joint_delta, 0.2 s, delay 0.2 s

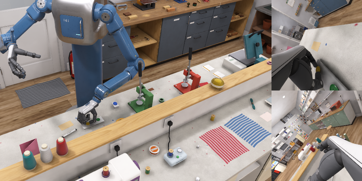R joints 28 43 -23 126 -123 51 -88, 685 -77 519, 9 96 -26, 98 -14 -17, 136, tips 21 -16 175, 30 148 177, 6 149 178, -18 150 173, -40 147 146. L joints 0 34 -21 106 40 -51 -48, 629 256 18, 35 18 -92, -44 90 1, 9, tips 25 -44 155, 25 -86 157, 9 -62 96, -14 -59 85, -30 -57 77. Torso joints 621. Camera 2002 789 1486, -78 -11 -61, -19 98 7

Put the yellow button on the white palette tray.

R500500500499500500500500t500500500 L500499498492501507496491t500497499i500503499m500500499r500500499l501500500
